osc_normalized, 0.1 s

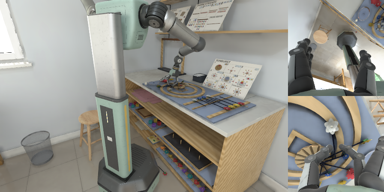R 496 -172 863, -7 20 -98, -31 93 22, 15, tips 0 -17 145, 23 103 129, 0 15 147, -23 103 129. L 410 330 1315, 0 0 -100, 0 -100 0, 126, tips 0 76 145, 23 -74 147, 0 -74 147, -23 -74 147. Base. Camera -782 -694 1308, 77 50 -38, 54 -84 -2

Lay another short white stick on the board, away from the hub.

[0.000, 0.000, 0.000, 0.000, 0.000, 0.000, 0.76, 0.000, 0.000, 0.000, 0.000, 0.000, 0.000, 0.000, 0.000, 0.000, 0.000, 0.000, 0.000, 0.000, 0.000, 0.000, 0.000, 0.000, 0.000, -1.00, 0.000, 0.000, 0.000, 0.000, 0.000, 0.000, 0.000, 0.000, 0.000, 0.000, 0.000, 0.000, 0.000, 0.000, 0.000]
